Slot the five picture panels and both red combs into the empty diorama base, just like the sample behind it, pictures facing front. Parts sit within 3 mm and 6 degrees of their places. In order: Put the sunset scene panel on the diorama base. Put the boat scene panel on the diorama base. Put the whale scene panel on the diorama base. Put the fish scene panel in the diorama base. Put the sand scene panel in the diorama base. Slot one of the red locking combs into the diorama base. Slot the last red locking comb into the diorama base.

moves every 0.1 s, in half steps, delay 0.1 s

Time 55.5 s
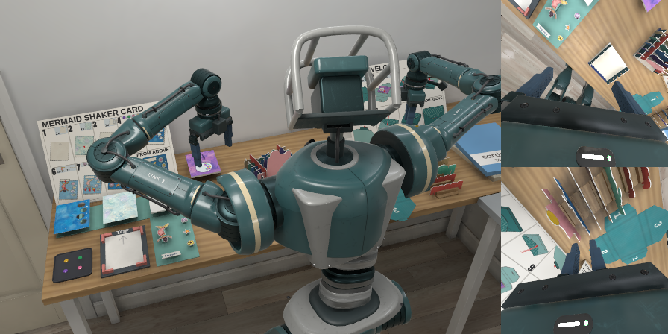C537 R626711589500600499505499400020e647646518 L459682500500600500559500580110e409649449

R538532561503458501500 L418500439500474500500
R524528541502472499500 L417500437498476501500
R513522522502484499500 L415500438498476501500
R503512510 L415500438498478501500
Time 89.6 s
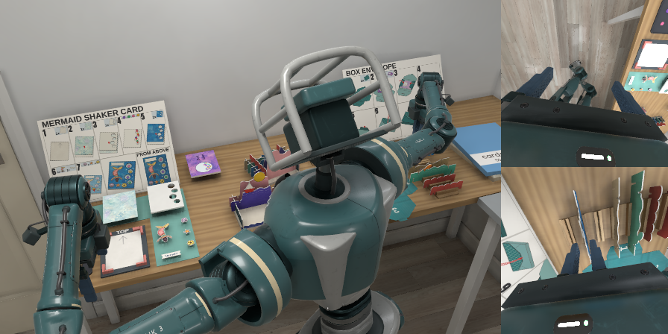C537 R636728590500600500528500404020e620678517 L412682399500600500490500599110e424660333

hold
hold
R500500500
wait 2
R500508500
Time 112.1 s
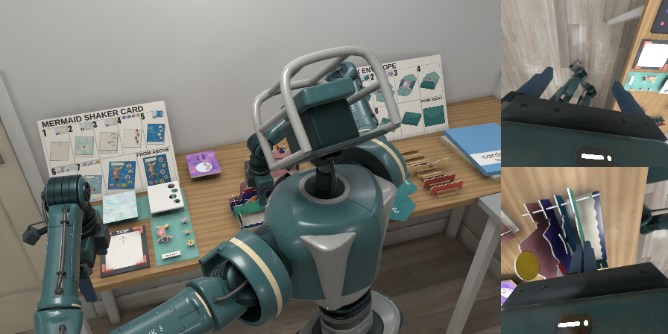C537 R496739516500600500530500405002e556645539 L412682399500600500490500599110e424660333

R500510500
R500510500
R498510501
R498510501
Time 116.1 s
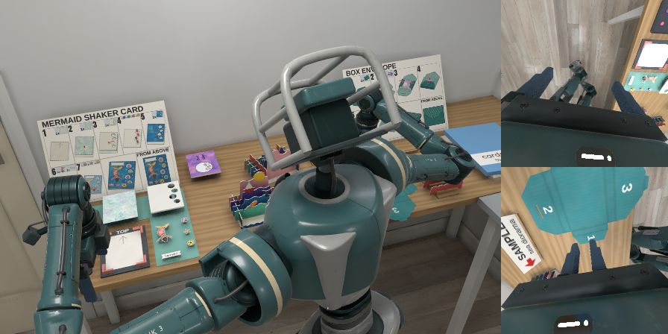C537 R583721548499600500529500404020e630692496 L412682399500600500490500599110e424660333

R604510539
R606510538
R606508538
R604508539
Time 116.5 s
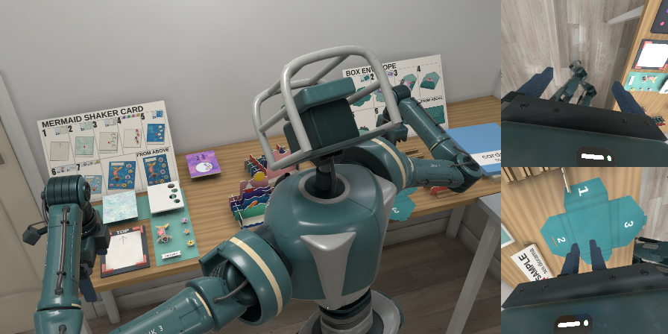C537 R605723557499600500529500404020e632693491 L412682399500600500490500599110e424660333

R604510539
R604510539
R604512539
R601520538502502499500
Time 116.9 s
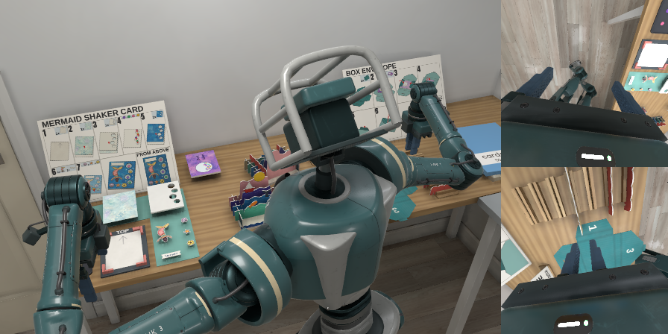C537 R627725565499600500529500404020e632691493 L412682399500600500490500599110e425660333

R588534532
R567552523
R542554517
R521540508
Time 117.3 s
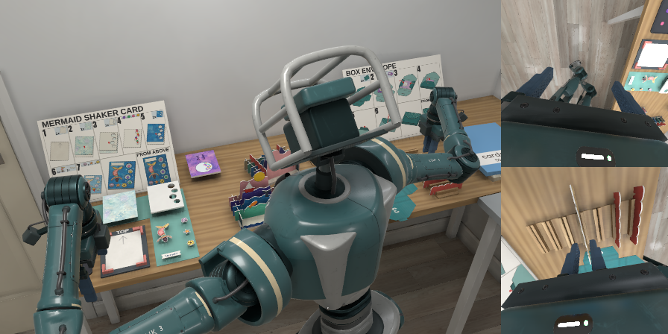C537 R642735570498600500528500404020e631690497 L412682399500600500490500599110e425660333

R506524503
hold
hold
hold
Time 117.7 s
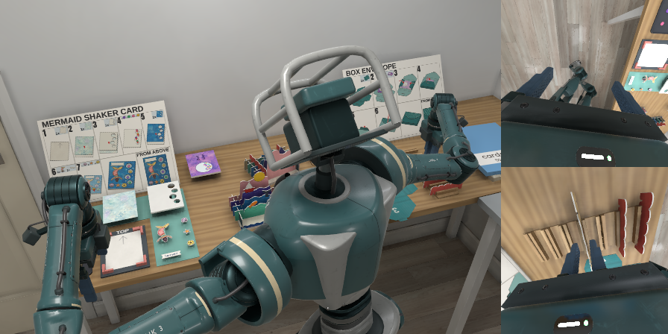C537 R643738571499600500528501404020e630690497 L412682399500600500490500599110e424660333

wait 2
R500508500
R500518500499500498500
R501530502
R501536502501500497500
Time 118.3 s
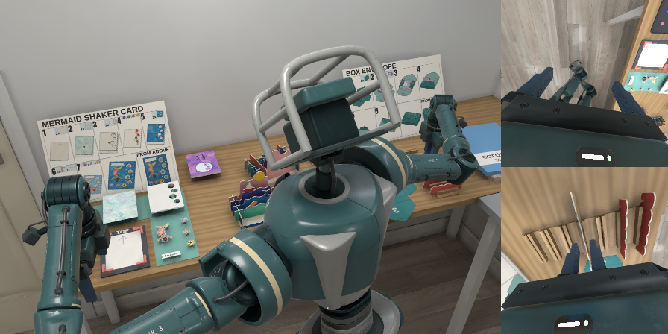C537 R643741571500600500528500404020e630691497 L412682399500600500490500599110e424660333

R500530500
R500520500
R500510500
hold
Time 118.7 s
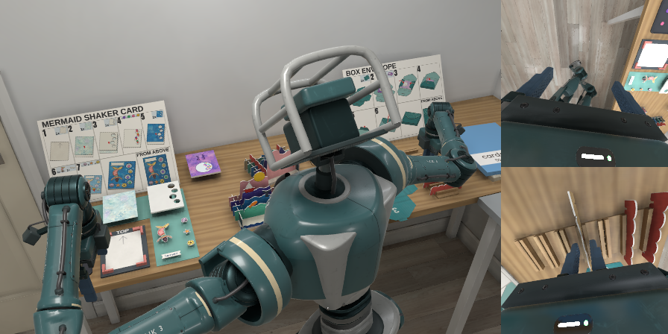C537 R643746571501600500528500404020e630693496 L412682399500600500490500599110e424660333

R500500500
R500500500500500500480
hold
hold
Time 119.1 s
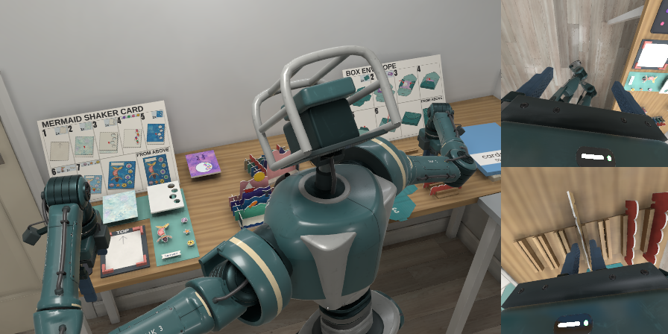C537 R643747571501600500528500404012e630693496 L412682399500600500490500599110e424660333

hold
R500498500
R500490500
R500478500
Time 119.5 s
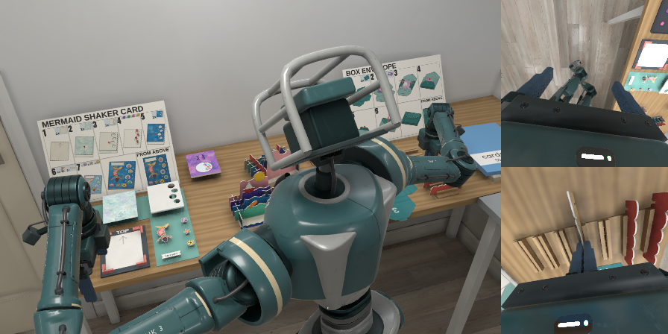C537 R643746571501600500528500404002e630693496 L412682399500600500490500599110e424660333

R498460501
R498446501
R500436500
R500438500
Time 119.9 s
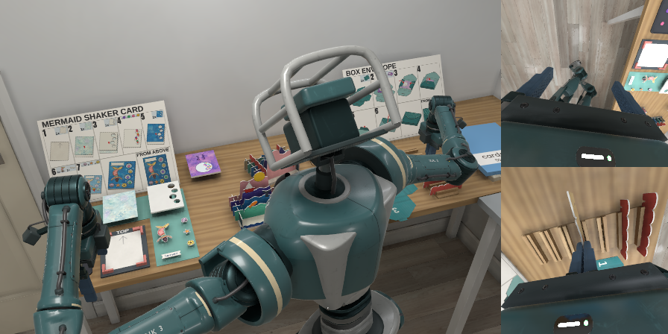C537 R642737571501600501528500404002e630690497 L412682399500600500490500599110e424660333

R500454500
R500472500
R500486500
hold
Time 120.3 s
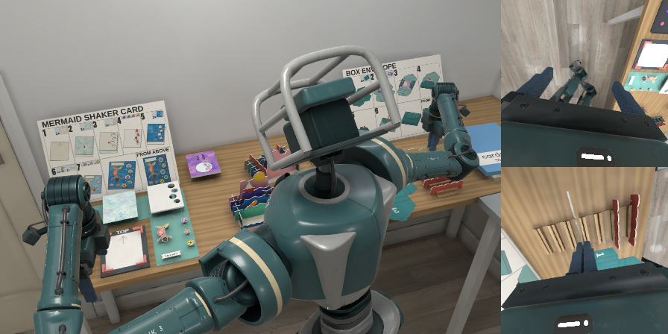C537 R643727571501600501528500404002e631688498 L412682399500600500490500599110e424660333

hold
hold
R497488499
R489476497
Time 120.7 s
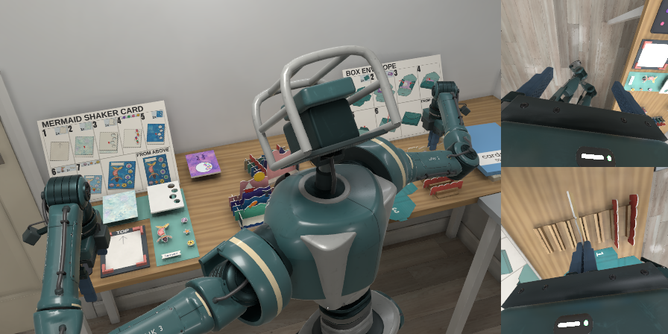C537 R642726571501600500528500404002e631688498 L412682399500600500490500599110e424660333

R466468490
R441466481e505506485
R416472475e506508483
R401484470
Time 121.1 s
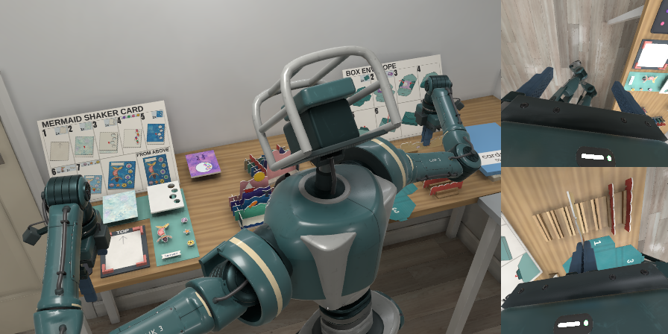C537 R630720567502600501528500404002e632689495 L412682399500600500490500599110e424660333

R396490468498498501500
R393488468
R393488468
R393488468
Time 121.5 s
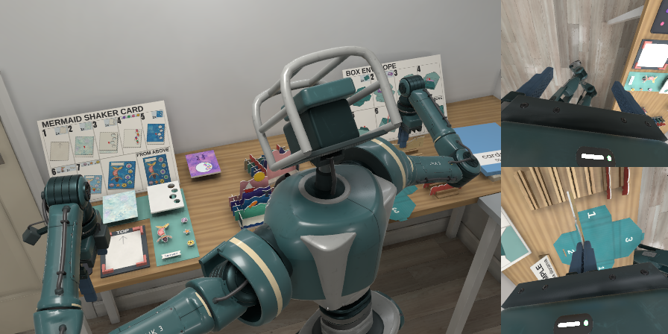C537 R607717560502600501529500404002e631692495 L412682399500600500490500599110e424660333

R393488468
R394490469
R392490470e490480534
R391488469e486474540
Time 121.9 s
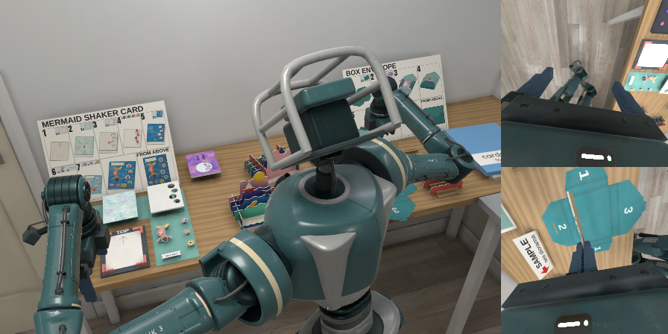C537 R584714553501600501529500404002e629690501 L412682399500600500490500599110e424660333

R393488468e482468548
R392488466
R392488466501498502500
R392488466
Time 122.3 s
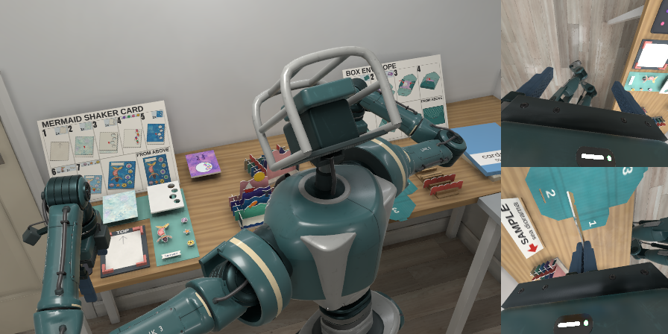C537 R561712545501600501529501404002e624682512 L412682399500600500490500599110e424660333

R393490463
R393490460
R394490458
R395490455
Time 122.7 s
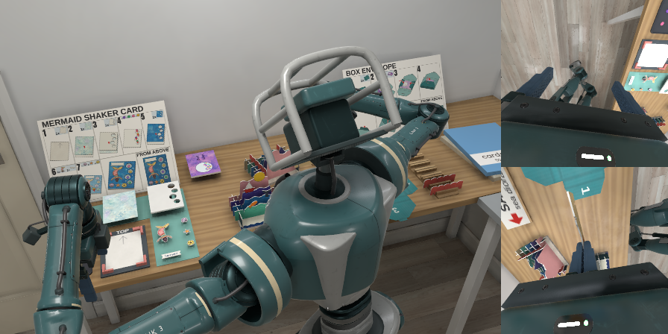C537 R539710536501600501530500404002e612665526 L412682399500600500490500599110e424660333

R397492451
R398492448
R399494443499498503500
R401498437
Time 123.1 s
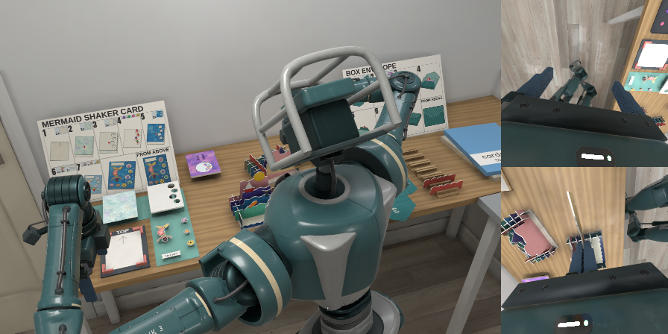C537 R517708524501600500530500405002e591646535 L412682399500600500490500599110e424660333

R407506436e387432508
R414520439499500503500
R435554457
R463586476
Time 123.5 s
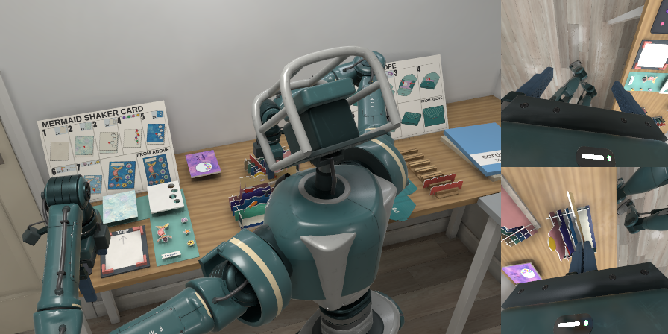C537 R500714512501600500530500405002e567636536 L411682399500600500490500599110e424660333

R483596491
R495588499e469538514
R498564501
R501540502501500502500
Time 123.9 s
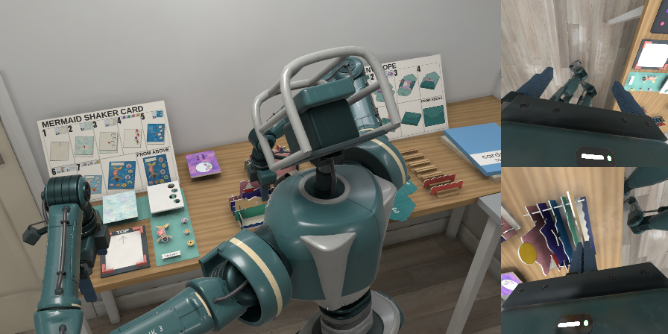C537 R499732511501600500530499405002e559643539 L412682399500600500490500599110e424660333

R500518500
hold
hold
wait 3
R499504503
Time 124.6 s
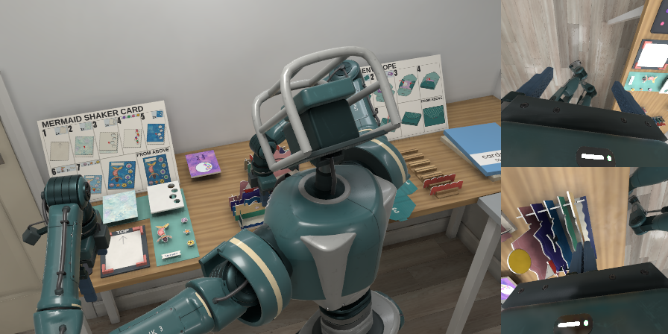C537 R499734511500600500530500405002e558644539 L412682399500600500490500599110e424660333

R499506503
R500508500498502501500e497496499
R500508500e494490497
R500508500e491490496
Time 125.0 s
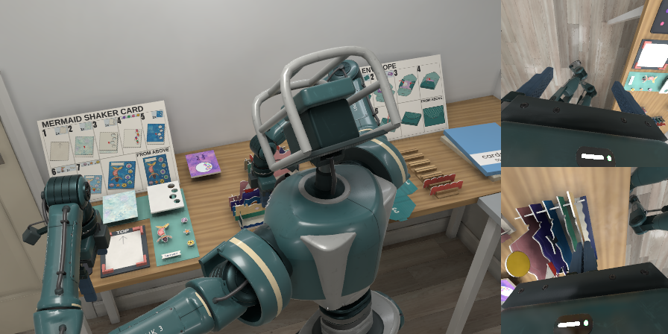C537 R499736511499600499529500404002e558643539 L412682399500600500490500599110e424660333

R500510500e488492495
R500510500e492498498
R500508500e496504500
R500510500e497508502
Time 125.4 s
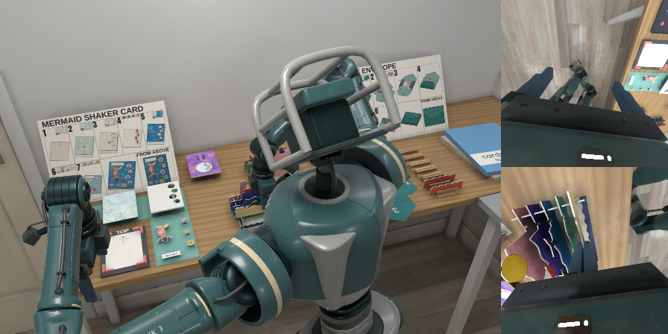C537 R499738511499600499529499404002e556642538 L412682399500600500490500599110e424660333

R500510500
R500510500
R500510500
R500510500
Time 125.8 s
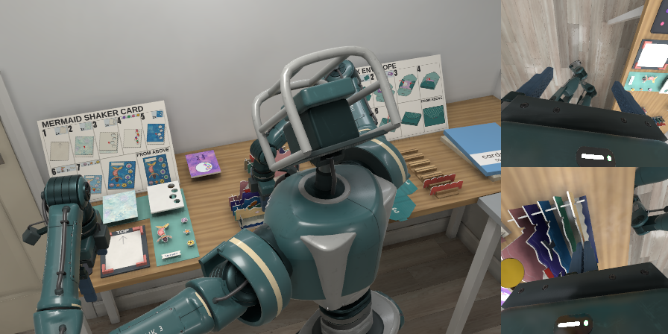C537 R499740511499600499529499404002e555644539 L412682399500600500490500599110e424660333

R500510500
R500510500
R500510500
R500512500
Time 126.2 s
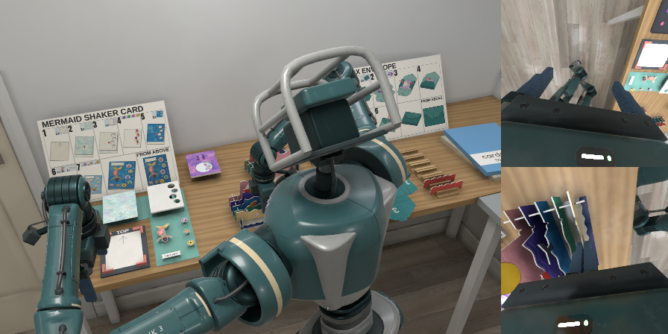C537 R499742511500600499530500404002e554644539 L412682399500600500490500599110e424660333

R500512500500500500500
R500510500
R498508501
R498510501
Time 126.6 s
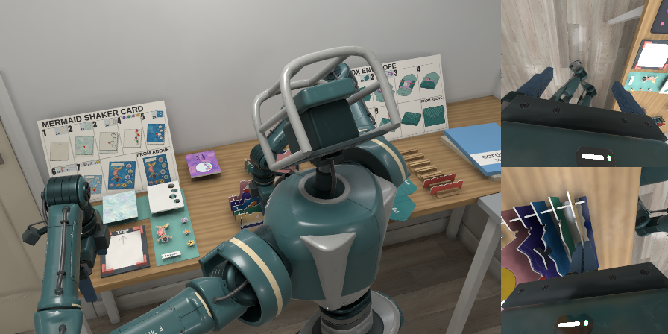C537 R499745511500600499530499404002e553646539 L412682399500600500490500599110e424660333

R500508500
hold
hold
R500500500500500500510
R500500500500500500508
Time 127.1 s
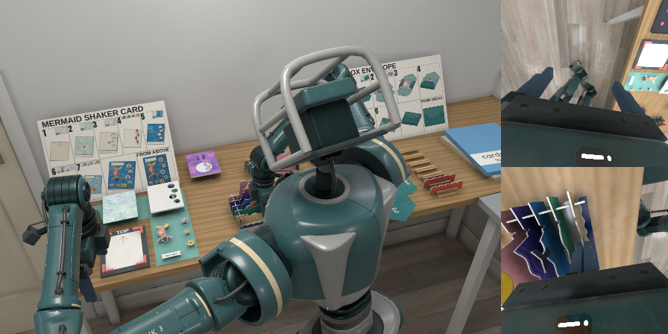C537 R499746511500600499530500404002e552646539 L412682399500600500490500599110e424660333

hold
hold
R500498500
R500488500
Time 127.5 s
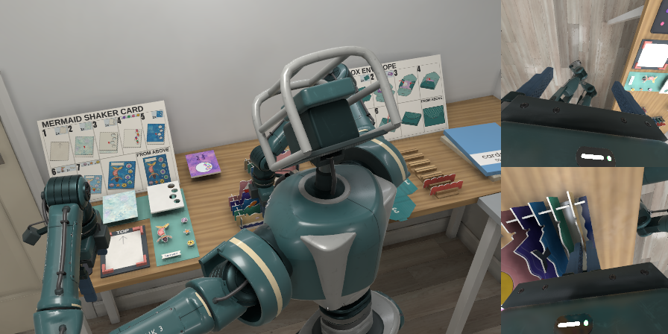C537 R499746511500600499530500404009e552646539 L412682399500600500490500599110e424660333

R500472500
R500446500
R500422500
R502402499
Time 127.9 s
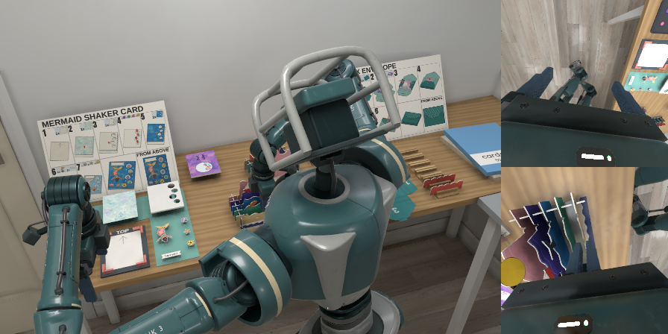C537 R499734511499600500529500404009e557640538 L412682399500600500490500599110e424660333

R505396501499500498511
R531412517e573480490
R560436535e601504494
R582468549e615528495
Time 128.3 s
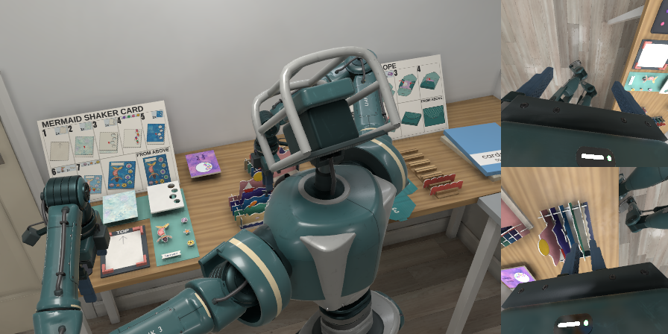C537 R505715515500600500530500404020e573635535 L411682399500600500490500599110e424660333

R593498557e620550492
R597512559e623570484
R598512556e617588474
R602512552
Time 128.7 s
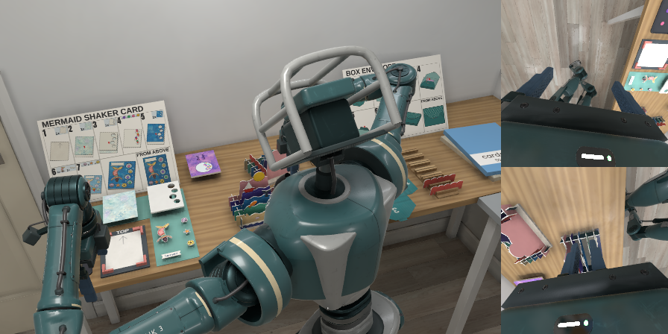C537 R525715527499600499530500405020e600650531 L412682399500600500490500599110e424660333

R606514547501502497500
R607514537
R608514530499500498500e563644426
R611514523e551608417
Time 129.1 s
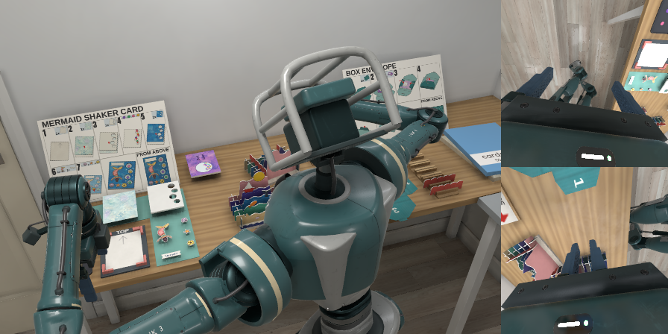C537 R547718536498600499530500404020e619681518 L412682399500600500490500599110e424660333

R613514520e549564413
R615514514e548536412
R615512511e540530414
R618510508501502497500e529534416
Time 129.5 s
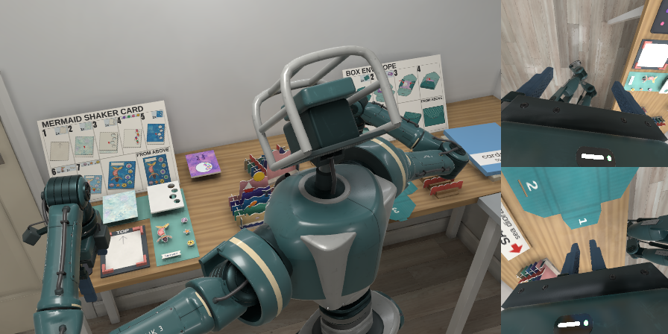C537 R571720539498600500529500404020e629693498 L412682399500600500490500599110e424660333

R613510503e521530421
R616512500e517522423
R615512498e516512428
R616512497e514502436
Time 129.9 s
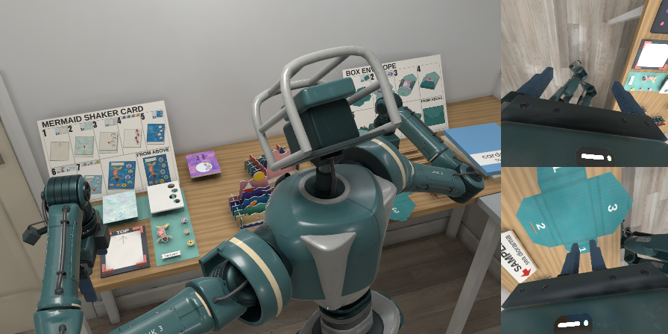C537 R596722540499600500529500404020e633698482 L412682399500600500490500599110e424660333

R615510498e512496445
R615510498
R614512496
R613520494
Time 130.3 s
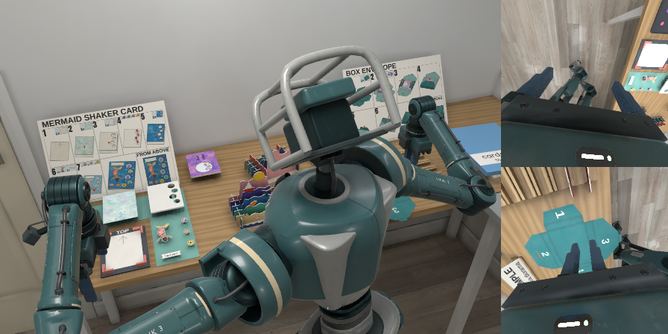C537 R620725539499600500529500404020e635698471 L412682399500600500490500599110e424660333

R605530497501502497500e501502474
R584550497e496512481
R556562497
R530554499
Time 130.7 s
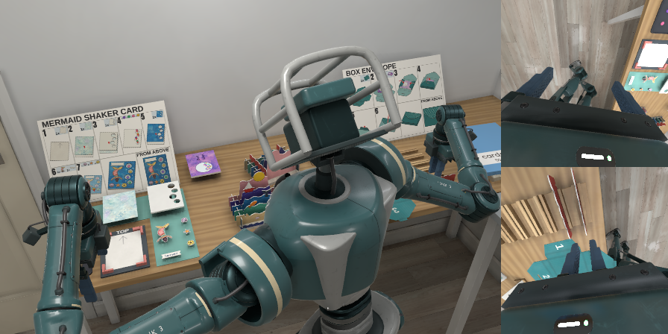C537 R638734538499600500528500404020e634699466 L412682399500600500490500599110e424660333

R512536500
R503518501
R500504500500500500500
hold
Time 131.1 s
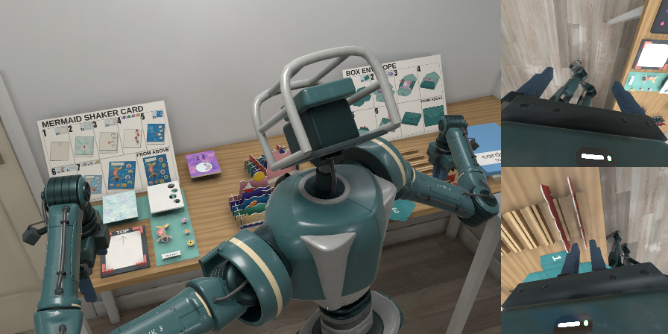C537 R639739539500600500528500404020e634701466 L412682399500600500490500599110e424660333

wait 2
R500506500
R498514501
R498522501502500499500
R499528498
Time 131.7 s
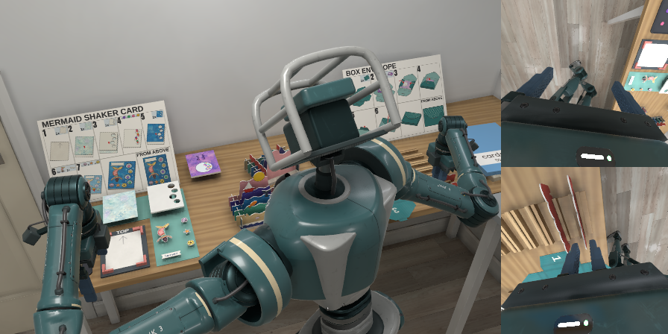C537 R639741539500600500528500404020e633702465 L412682399500600500490500599110e424660333

R499524498
R500516500
R500508500
hold
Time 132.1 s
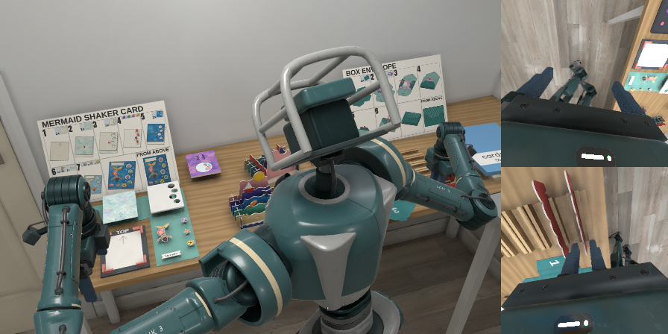C537 R639746539500600501528501404020e632703464 L412682399500600500490500599110e424660333

hold
R500500500500500500480
hold
hold
hold
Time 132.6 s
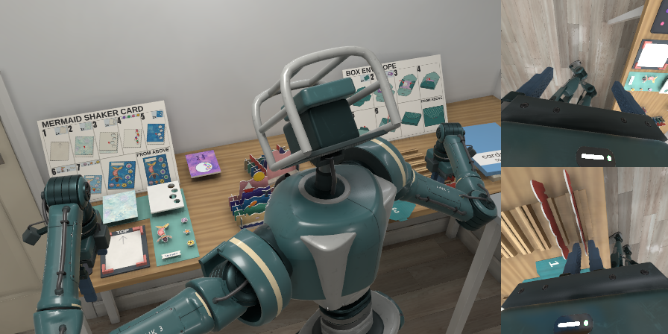C537 R639746539500600501528501404006e632703464 L412682399500600500490500599110e424660333

hold
hold
R500494500
R500486500
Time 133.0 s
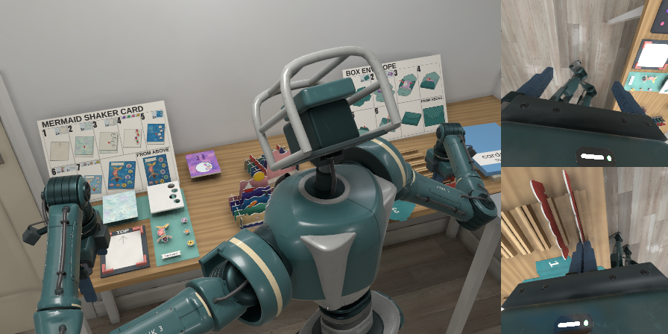C537 R639745538500600501528501404002e633703464 L412682399500600500490500599110e424660333

R498470501
R498452501
R500438500
R500434500
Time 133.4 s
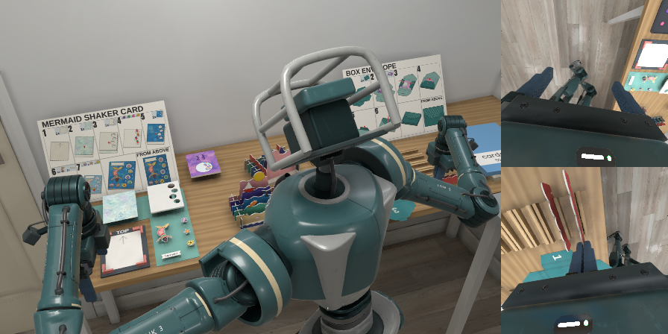C537 R639736538500600501528501404002e634700466 L412682399500600500490500599110e424660333

R498442501
R500462500
R500480500
hold
